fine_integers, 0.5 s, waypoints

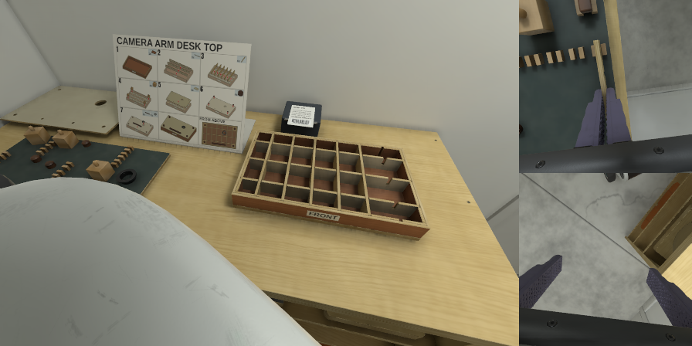R 335 -367 161, 0 0 -100, 53 85 0, 128. L -58 737 48, 0 0 -100, -87 -49 0, 5. Base. Head 41 46. Camera 130 54 463, 52 46 -72, 66 -75 0
33463,-36740,16115,8707,30158,30,12800,-5753,73656,4767,-27110,15836,28,474,0,0,0,7217,8029

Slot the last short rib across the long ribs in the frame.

33479,-36777,16106,8648,30173,41,12800,-3111,70653,11767,-27187,15870,78,0,0,0,-2,7211,8029
